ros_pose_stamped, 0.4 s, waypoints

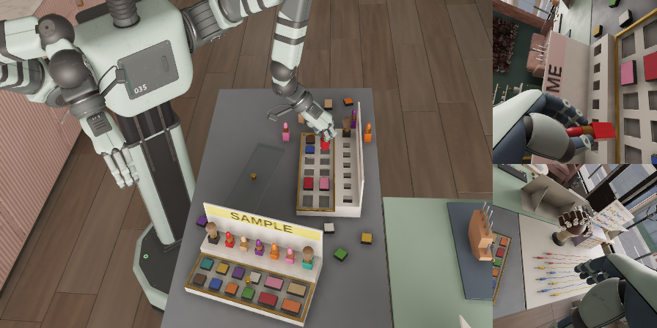R 462 -187 450, 0 0 -100, 100 0 0, 81, tips 13 -10 103, 18 89 104, 3 90 105, -11 90 102. L 369 378 124, -5 32 -95, -97 -24 -3, 9, tips 13 -28 104, 20 -50 105, 4 -49 104, -8 -36 47. Base. Camera 1184 -269 1120, -62 30 -72, 52 85 -10
right_pose: {position: {x: 0.4618, y: -0.1868, z: 0.4497}, orientation: {x: -0.707, y: -0.707, z: 0.000, w: 0.001}}
right_gripper: {position: 0.0806}
right_thumb: {thumb_x: 0.0125, thumb_y: -0.0103, thumb_z: 0.1033}
right_index: {index_x: 0.0178, index_y: 0.0890, index_z: 0.1043}
right_middle: {middle_x: 0.0033, middle_y: 0.0896, middle_z: 0.1053}
right_ring: {ring_x: -0.0106, ring_y: 0.0899, ring_z: 0.1022}
left_pose: {position: {x: 0.3689, y: 0.3777, z: 0.1236}, orientation: {x: -0.777, y: 0.607, z: 0.120, w: 0.114}}
left_gripper: {position: 0.0092}
left_thumb: {thumb_x: 0.0134, thumb_y: -0.0279, thumb_z: 0.1041}
left_index: {index_x: 0.0200, index_y: -0.0500, index_z: 0.1051}
left_middle: {middle_x: 0.0044, middle_y: -0.0494, middle_z: 0.1042}
left_ring: {ring_x: -0.0083, ring_y: -0.0364, ring_z: 0.0471}
base: {forward: 0.0000, left: 0.0000, turn_left: 0.000}

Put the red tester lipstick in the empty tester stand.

right_pose: {position: {x: 0.4618, y: -0.1872, z: 0.4493}, orientation: {x: -0.707, y: -0.707, z: 0.000, w: 0.000}}
left_pose: {position: {x: 0.3744, y: 0.4210, z: 0.1191}, orientation: {x: -0.705, y: 0.690, z: 0.104, w: 0.127}}
left_gripper: {position: 0.0000}
left_thumb: {thumb_x: 0.0147, thumb_y: -0.0380, thumb_z: 0.1010}
left_index: {index_x: 0.0195, index_y: -0.0446, index_z: 0.1034}
left_middle: {middle_x: 0.0044, middle_y: -0.0452, middle_z: 0.1025}
left_ring: {ring_x: -0.0083, ring_y: -0.0365, ring_z: 0.0471}
base: {forward: -0.0001, left: 0.0000, turn_left: -0.001}
